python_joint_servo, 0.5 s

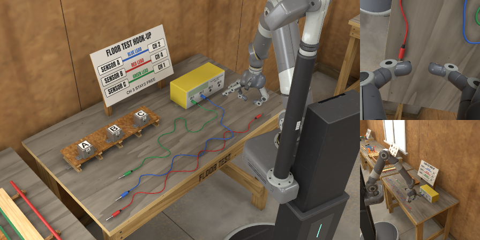R joints -6 22 -23 125 7 40 -73, 484 -105 90, 3 2 -100, 84 53 3, 27, tips 0 -26 158, 30 124 157, 0 24 160, -30 124 157. Torso joints 773. Base. Camera -784 908 1278, 69 -35 -63, -45 -89 0
arm.servo_j([-0.107, 0.389, -0.409, 2.173, 0.127, 0.707, -1.273])
arm.gripper.move(0.027)
arm.move_thumb(0.000, -0.026, 0.158)
arm.move_index(0.030, 0.124, 0.157)
arm.move_middle(0.000, 0.024, 0.160)
arm.move_ring(-0.030, 0.124, 0.157)
torso.move(0.773)
base.move(0.000, 0.000, 0.000)

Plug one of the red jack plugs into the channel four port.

arm.servo_j([-0.104, 0.454, -0.472, 2.240, 0.247, 0.612, -1.119])
arm.move_index(0.030, 0.124, 0.158)
torso.move(0.774)
